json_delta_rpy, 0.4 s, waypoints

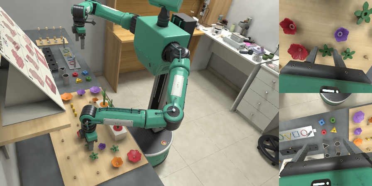R 496 -264 267, 0 0 -100, 2 100 0, 110. L 655 367 35, -1 0 -100, 3 100 0, 49. Base. Camera 880 1002 922, -47 -63 -62, -86 50 15

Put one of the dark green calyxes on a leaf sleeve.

{"right": {"position": {"x": 0.1, "y": 0.0, "z": -0.1}}, "left": {"position": {"x": -0.2, "y": -0.4, "z": 1.9}, "rotation": {"roll": 0.0, "pitch": -0.1, "yaw": 0.0}, "grip": 0.38}, "base": {"forward": -0.1, "left": 0.0, "turn_left": 0.0}}
